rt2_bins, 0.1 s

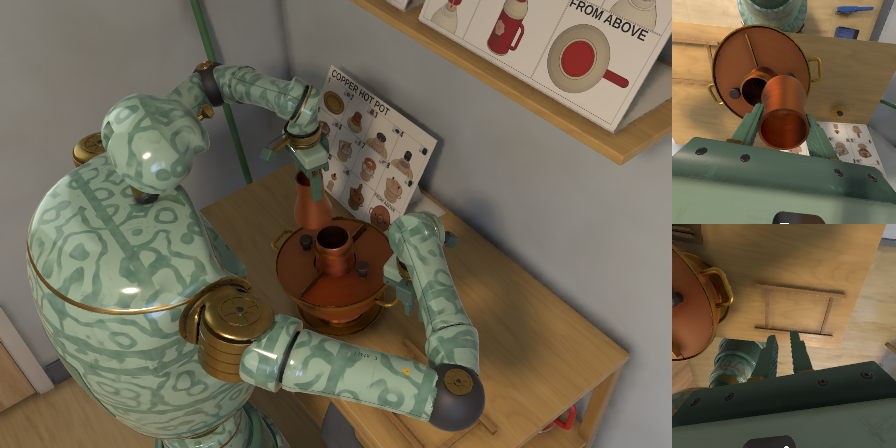R 403 -229 248, 1 0 -100, 34 -94 0, 19. L 392 95 343, 0 1 -100, 14 99 1, 56. Base. Camera -120 -834 1309, 36 60 -72, 81 -58 -7

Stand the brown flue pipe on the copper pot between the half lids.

0 128 128 128 128 128 128 212 130 115 128 127 128 128 150 128 128 128
